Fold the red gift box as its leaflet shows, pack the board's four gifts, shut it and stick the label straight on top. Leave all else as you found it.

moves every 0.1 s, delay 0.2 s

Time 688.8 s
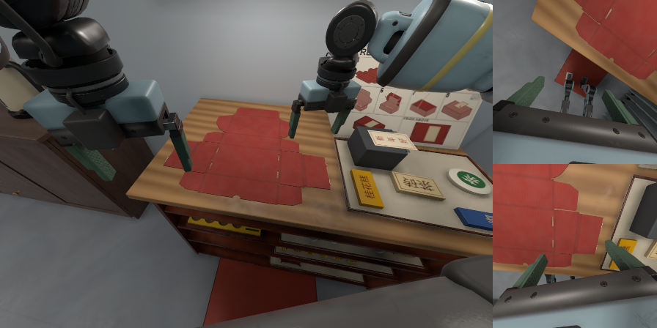C548 R546567337500600500599500515110e608523292 L462551291500600500599500515110e392510263

hold
B502501494
B506503480
B511506461
B515508448
B517509442
B516509446
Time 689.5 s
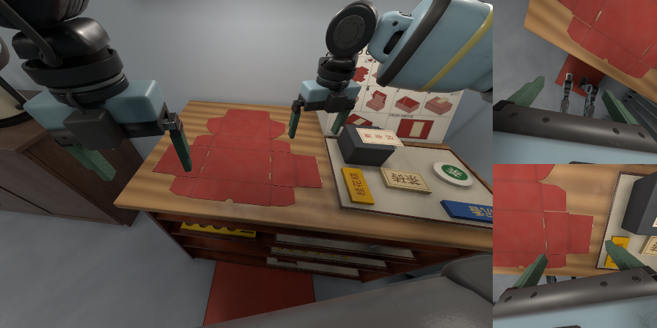C548 R546567337500600500599500515110e606523294 L462551291500600500599500515110e391510260

B512507458
B507504476
hold
hold
hold
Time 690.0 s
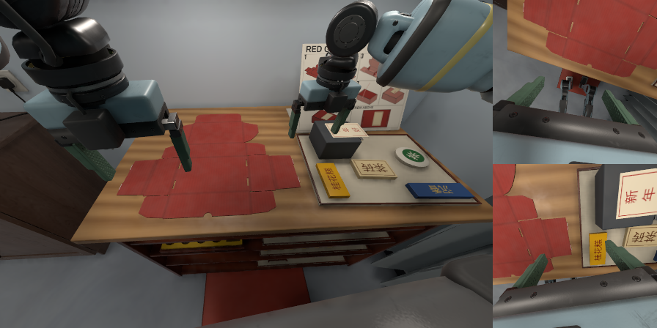C548 R546567337500600500599500515110e608523292 L462551291500600499599501515110e392510262

hold
hold
R489491477501505492460
R480483458501510486460
R484486467501508489460
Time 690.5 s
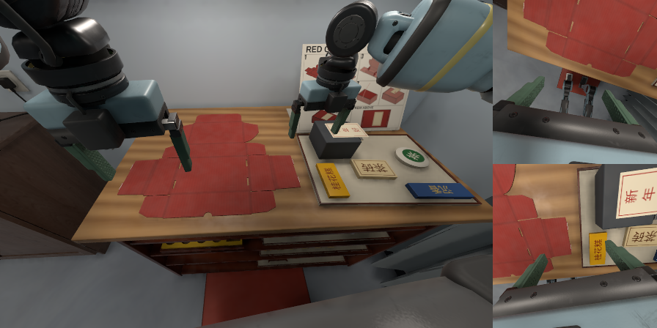C548 R545566334504600500599496512103e606521292 L462551291500600499599501515110e392510262

R495496488500503495460
R501501499500501499460
R501500501500500500460
R499499499500500500460
R499499499500500500469
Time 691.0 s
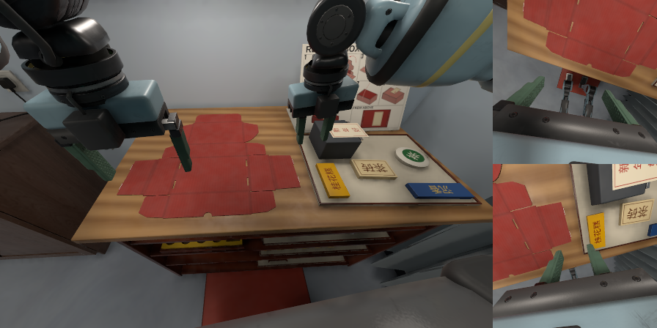C548 R541563326514599501599486504038e602517293 L462551291500600500599500515110e392510262

hold
hold
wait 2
L501500500
L502501499499499499500
L505501498499498497500
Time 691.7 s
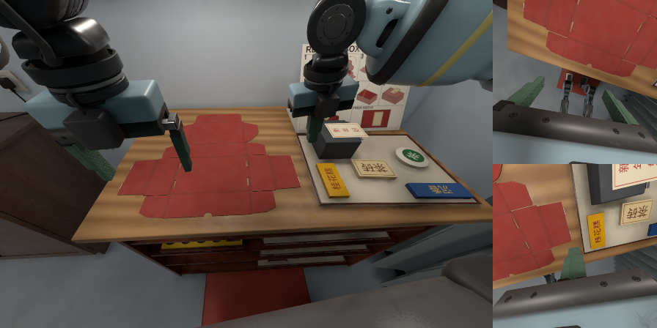C548 R541562325514599501599486505000e602517293 L462551291500600500599500515110e392510263

L507502498498497495500
L509502497497496494500e498499498
L512503496496495492500e497499497
L514502495496493491500e498502499
L516502495494492490500e496504499
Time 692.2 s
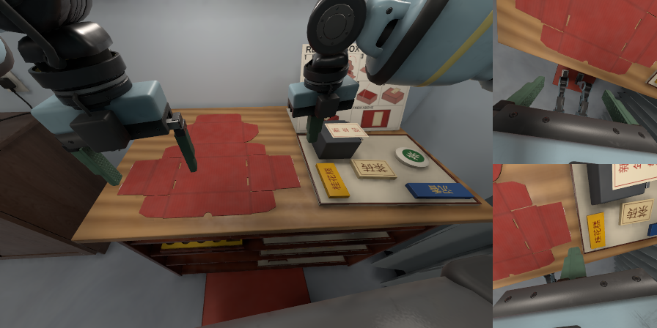C548 R541562325514599501599486505000e603517293 L465552290506600497598495519110e392511263

L519500495493491488500e497503499
L522499494492490487500e496502498
L523498494491488485500e496504498
L524496495490486484500e496504498
L525493497488484484500e495505498
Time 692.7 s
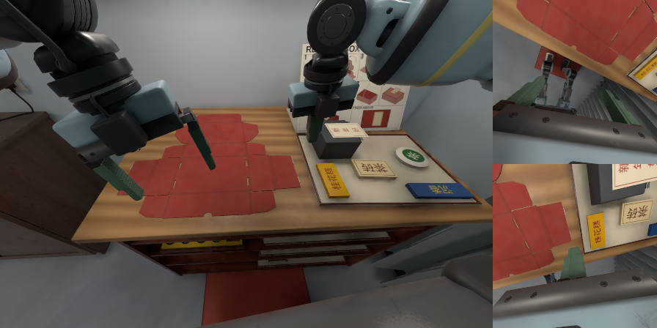C548 R541562325514599501599486505000e603517293 L475553287527596488591479536110e390512262

L526490498487483483500e495505498
L526487501485482482500e494505497
L526484504483480481500e493507497
L524481508482478481500e493508497
L522478512480477481500e494506497
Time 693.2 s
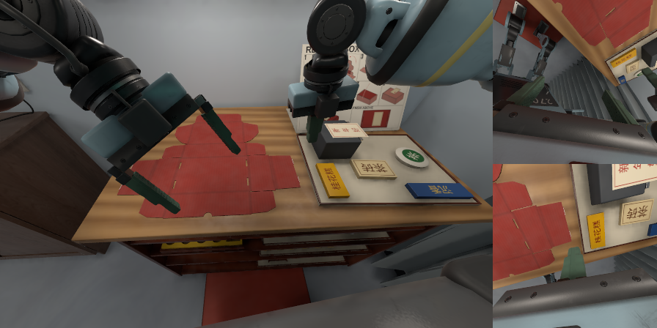C548 R541563325514599501599486505000e602517293 L489548285559579481567466567110e388514261

L520477517478476480500e493506496
L516476522477475479500e493507496
L510476528475474479500e492507495
L505477534474473479500e492507495
L499479540472472479500e493508496
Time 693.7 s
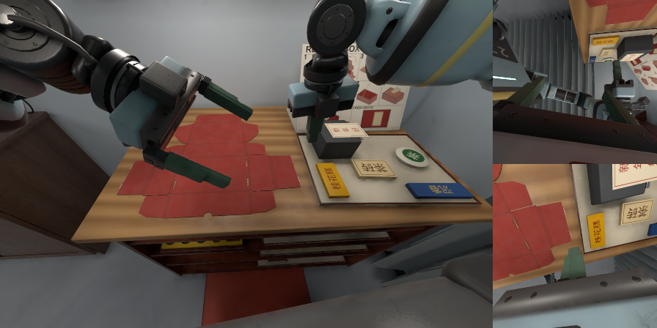C548 R541563325514599501599486505000e602517293 L500537293589545490519484597110e385517259

L492482545471471479500e493506495
L484488548471471479500
L476494551470470478500
L469501552470469478500
L462508552470468478500
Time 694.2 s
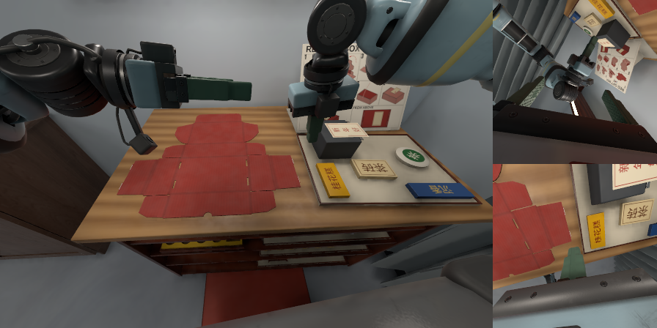C548 R541562325514599501599486505000e602517293 L498526315596512526471537588110e381520257

L456515549470467478500
L451520545471467478500
L449523540472468479500
L451523534474468479500
L456518528477468479500
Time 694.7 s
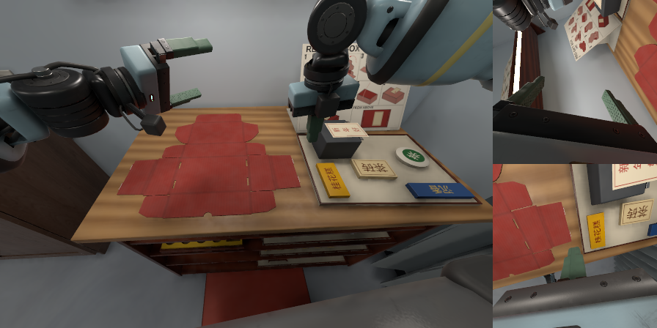C548 R541562325514599501599486505000e602517293 L477532342569506573462588529110e378524255

L460514522479469480500e506496506
L465510516481470480500e509489507
L470508510483471481500
L474507504484471482500
L475508498484471483500
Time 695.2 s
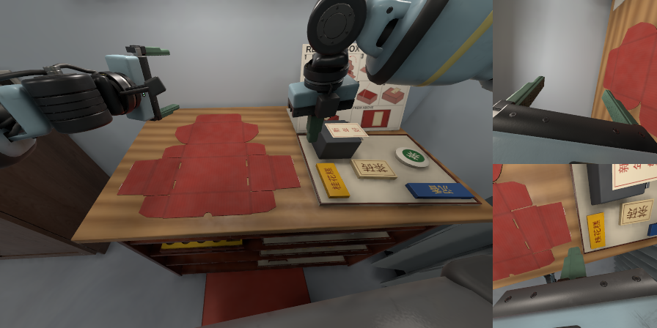C548 R541562325514599501599486505000e603517293 L453542356524525594499597475110e380523256

L475510493484471484500e511490508
L473513488484471485500e509491506
L469516483483470485500e505494503
L466519479482470485500e502497501
L466519476482471485500e499500499
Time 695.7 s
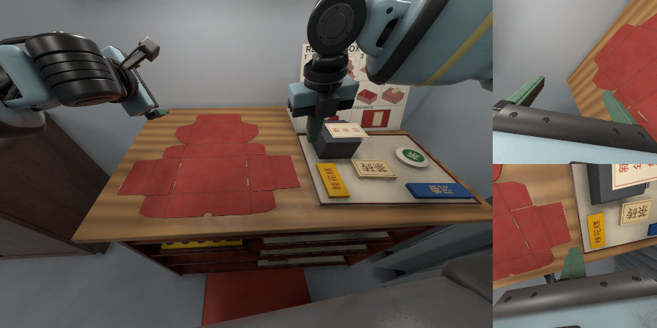C548 R541562325514599501599486505000e602517293 L437548353483554583551576461110e385519261

L468519474482474485500e495503496
L471518473483477486500e493503494
L475515473484479487500
L479513474485481488500
L483511475486483489500
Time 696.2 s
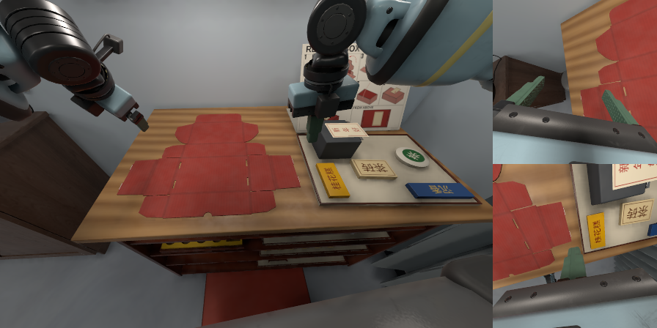C548 R541562325514599501599486505000e603517293 L422557341469580551583549473110e383520259

L486509476487485490500
L489507477488487491500
L492505480489488492500
L493503483490490493500
L495502485491492494500
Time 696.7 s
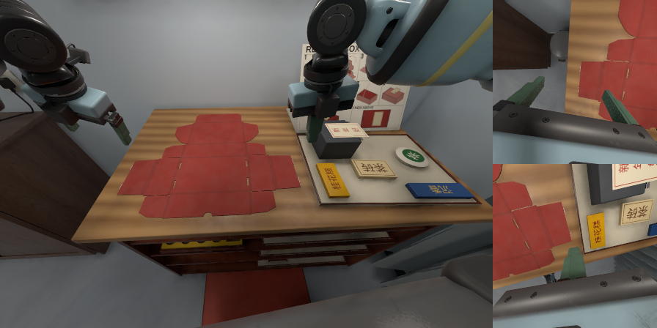C548 R541562325514599501599486505000e603517293 L413563327476595520596526491110e380522256

L496501487493493495500
L497500490494495497500
L498500492496496497500
L499500495497497498500
L499500497
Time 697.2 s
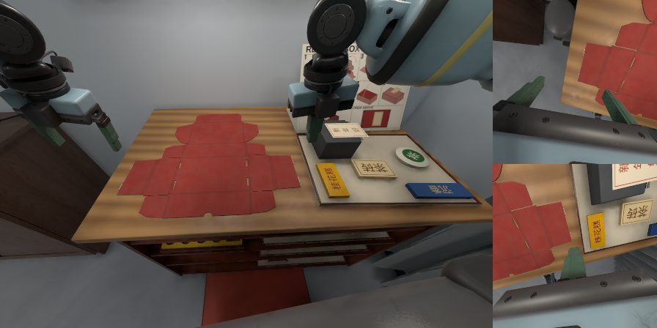C548 R541562325514599501599486505000e603517293 L410563319485599501599515503110e378524254

hold
hold
R491515515 L506514516500500500473
R483529530e477510514 L513528532500500500460e520507523
R480536538e471514516 L516537540500500500460
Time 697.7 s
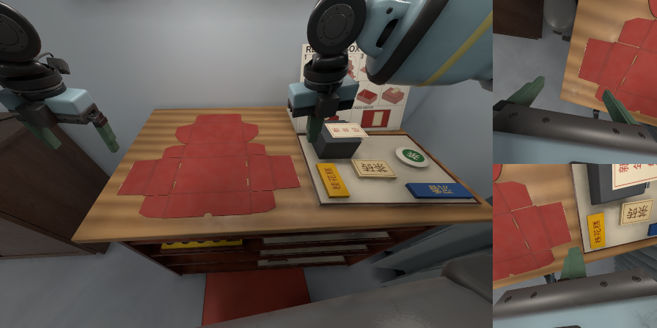C548 R541562325514599501599486505000e602517293 L410563318486599499599514505110e378524254

R481534538e470516515 L516534540501500500460
R480534536e467516514 L516533538501500500460
R480535536 L516534538501500500460
R480536536 L515535538501500500461
R482536534 L515536536501500500469
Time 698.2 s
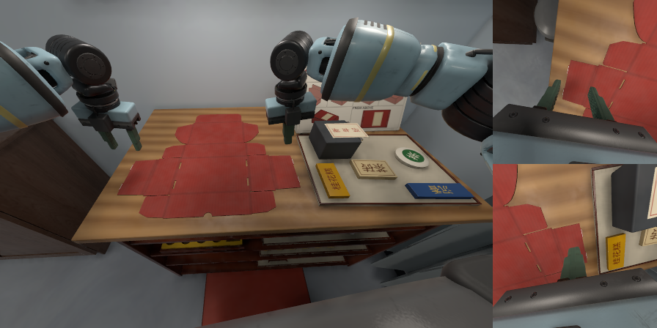C548 R531579343514599500599486505000e587525301 L417580337486599499599514505045e391530268

R488534522 L510533524
R494530510 L505529511
R498521503 L501520503
R500513501500500501500 L500513501
hold
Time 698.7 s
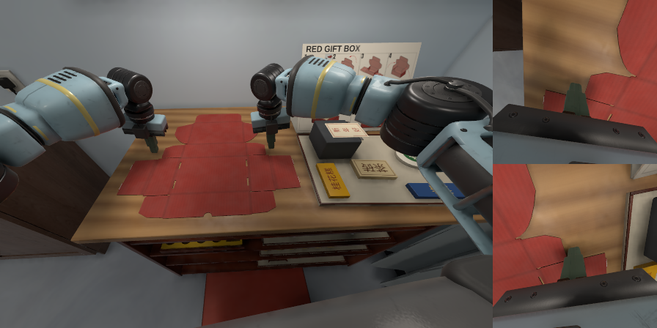C548 R524597357515599500599485505000e572536305 L423598351486599499599514505000e407539278

R500503500 L499505501
hold
hold
R499502500 L502503501
R498500501 L504500501
R494500500 L508500502
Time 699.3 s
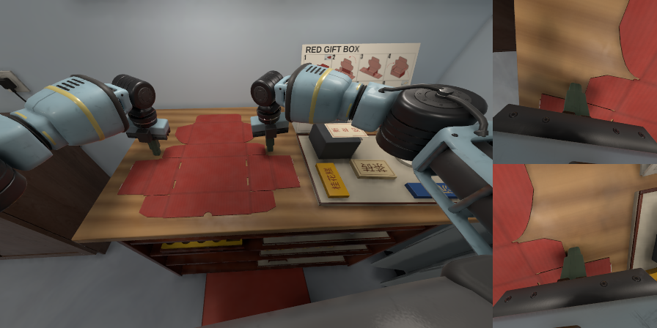C548 R524600358514599501599486505000e572537305 L423600352487599500599513505000e407541279

R491500500 L511500502
R494500499
R498499500 L503499500
R499494500 L502494500
R498488500e498490500 L502487500
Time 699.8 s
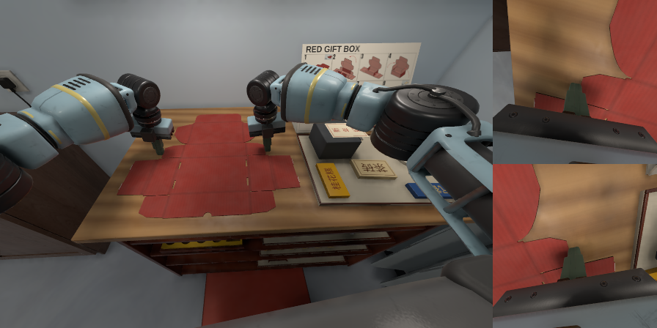C548 R521600357514599500599486505000e570538305 L426600352486599500599514505000e409541279

R496483499 L504482500e502489502
R493481499 L507481500e504487502
R490481499 L510481500
R490483500 L510483500
R500491500 L499491500
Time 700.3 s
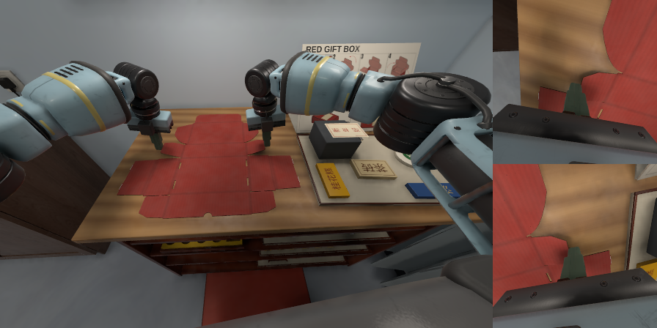C548 R519592357514599500599486504000e568533305 L429592352486599500599514505000e410536280

R512500501500500501500 L488500500500501498500
R517511501500500504500 L484511499500500496500
R512519501500500507500 L488519499500500493500
R506522501500500509500 L494522500500500491500
R500520500500500509500 L499520501500500492500
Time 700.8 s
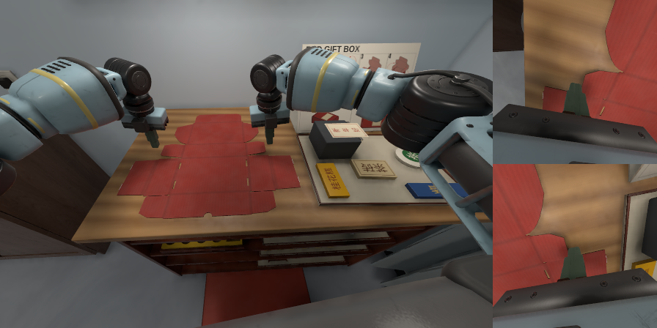C548 R523593357510599500599490505000e572533305 L425593352490599500599510505000e407536279

R494512499499500506500 L505512501501500495500
R490501499 L509501500
R487487499 L512488500500500499500
R486478500 L515478500
R482476499e485485501 L520475501e509486503
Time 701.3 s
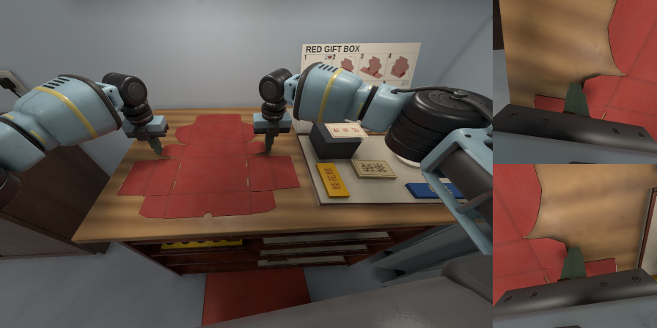C548 R521599357500600499600500505000e577538305 L427599352500600500600500505000e405542277

R477479498 L525479501e512486505
R471484498500500501500 L529485502500500499500
R466490498500500503500 L534491502500500497500
R464499498500500507500 L536499502500500493500
R463506498500500510500 L537505502500500490500
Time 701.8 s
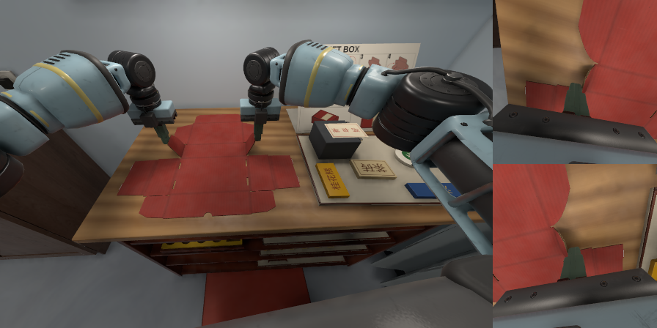C548 R510587357499600500600501505000e568532305 L438588353501600500600499505000e410536280

R467516498500500511500 L533515502501500489500
R472523499499500509500 L529523502501500491500
R480524499500500505500 L519525501500500495500
R488522500 L511522501e506509502
R495513500500500501500 L504513500
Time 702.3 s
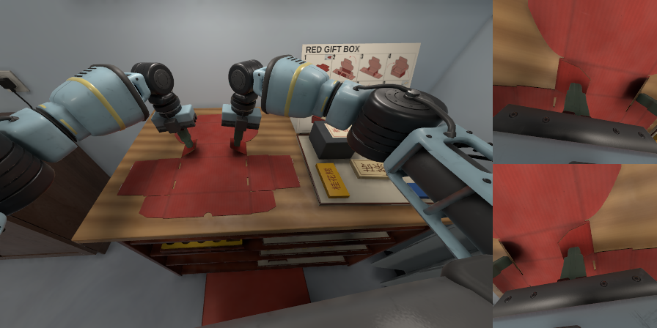C548 R492595356483599499599517504000e559540305 L456595353517599501598483505000e416542282

R498505500 L501505500
hold
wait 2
R499500500 L501500500
R499486499500500499500e498489500 L501486500
R499470499500500498500e498480498 L501469500500500501500
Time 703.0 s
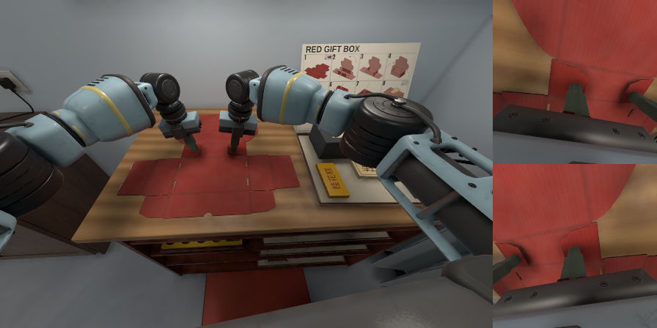C548 R491598356483599499598517504000e558541305 L457598354517599501598483505000e416543282

R502460498500500497500e497476498 L498460497500500503500
R507463494500500496500 L494463492500500504500
R523475483500500493500 L480475481500500507500
R539487471501500489500 L465487468499500511500
R547494464501500487500 L457494460499500513500e454488477
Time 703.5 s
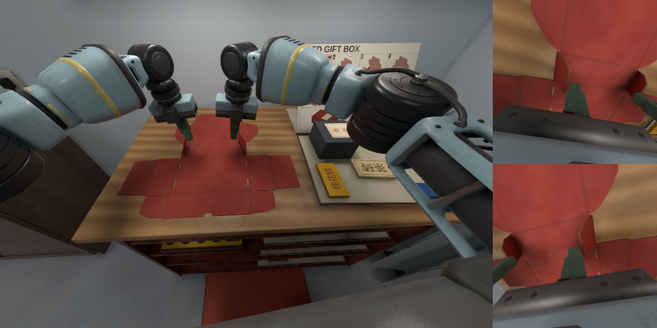C548 R493582354488599499599512505000e557533305 L455582351512599501599488505000e416535282

R548497462500500487500 L457498457499500513500
R546502460500500488500e541489493 L459503455499500511500
R540508458500500490500e537492492 L465508454498500509500
R531515454499500494500e532500493 L474514452499500506500
R523522451499500496500e527506494 L483522449499500504500
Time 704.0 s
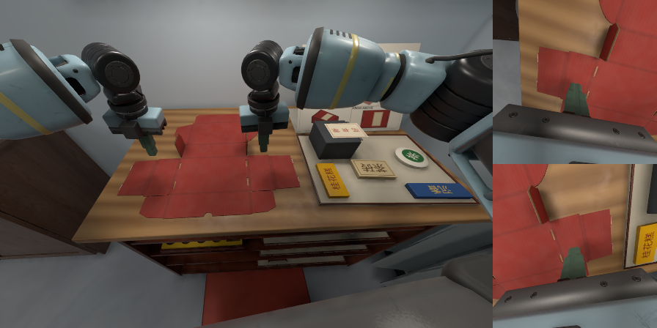C548 R516581334509600502599491504000e580526303 L434581329491600501599509505000e393531270

R516525451e522508495 L489526449
R513529453e518510497 L492530452
R508529468 L496530468
R504527486 L499528486
R501521497 L500521497
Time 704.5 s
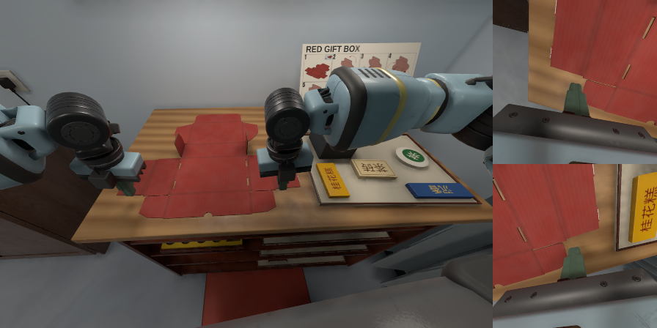C548 R526593309514599501599486505000e594528300 L426593304486599500599514505000e376534254

R500514499 L499513499
R499506499 L500506500
hold
hold
R495502499499499500500 L504502499
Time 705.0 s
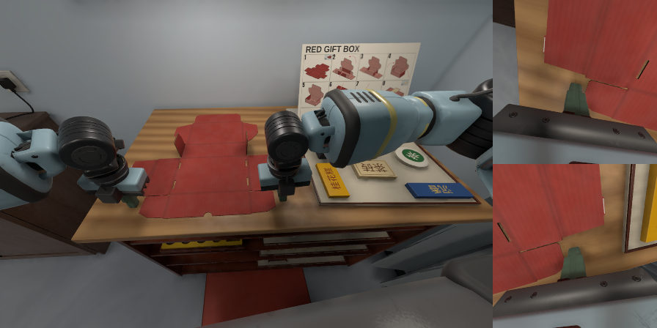C548 R527600308514599501599486504000e594533300 L426600302486599500599514505000e374539253

R491501500 L507501498500499500500
R489500500 L509501498
R490500500 L508501499
L506501500
R498499500 L503499500
R499494500 L503494500
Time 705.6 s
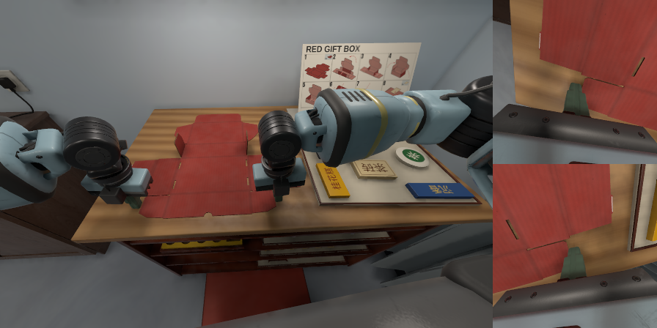C548 R523600307514599501599485505000e591533301 L429600301485599500599515506000e376539254

R498488500 L503488501e500491500
R496483500 L505483501500500499500
R493481500 L508481501
R489481500 L510481501
R490483499 L510483501
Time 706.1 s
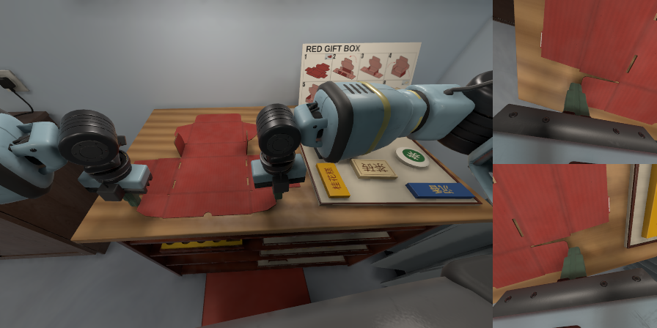C548 R522594307515599501599485505000e590530301 L430595301485599500599515506000e377535255

R500491500500499502500 L500492501
R512501501e516498495 L488501500500500498500
R516511501500500504500 L484511499500500495500
R512518500500500507500 L487518499500500493500
R506522500499500509500 L494522500501500492500
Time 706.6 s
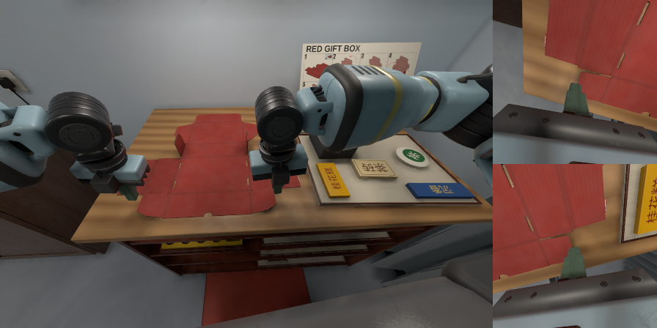C548 R523590307513599501599487506000e594528300 L429591301487599500599513505000e375535252

R500520501499500509500 L500519501501500491500
R494512500500500506500 L505511501
R490501499 L509501501500500498500
R487488499 L513488500
R486478500 L515478500
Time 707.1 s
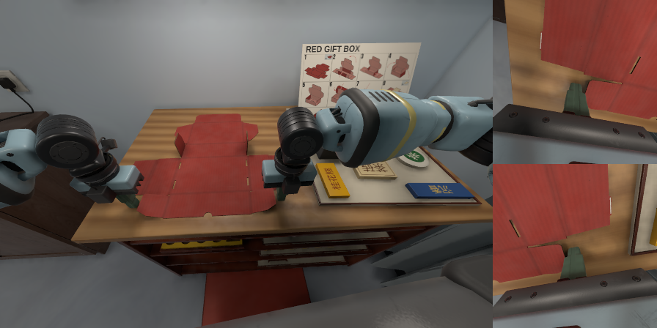C548 R525599307500600500600500506000e600535298 L428599301500600500600500506000e372540248

R481476499 L519476501e508487511
R477479498e479486506 L524480502e511486514
R471485498499500502500e476487507 L529485502500500498500
R467491498499500504500e475493507 L534491502500500496500
R465498498499500507500e478504506 L535499502500500493500
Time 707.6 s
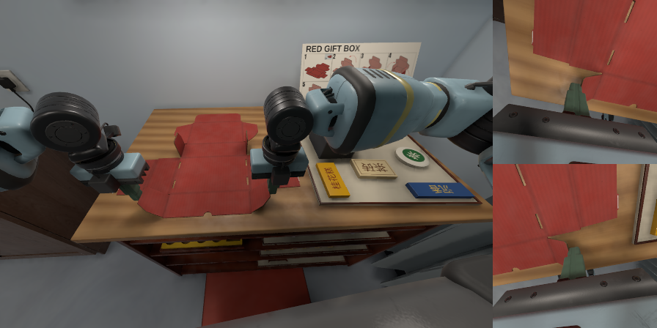C548 R517589307501600501600499505000e593529300 L435589302499600500600501506000e375535254

R464505497500500510500e483509505 L537505502501500490500
R466515497499500510500 L534515502501500489500
R471522498499500509500 L528522502501500491500
R481525499500500506500 L519525502500500494500
R490522500 L511521501
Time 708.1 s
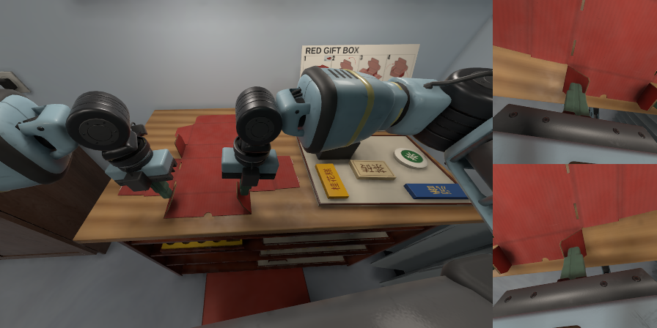C548 R498591306488599499599512505000e582533304 L454591303512599501599488505000e382537261

R495513500 L505513500
R498505500 L502506500
hold
hold
L501503500500500500500
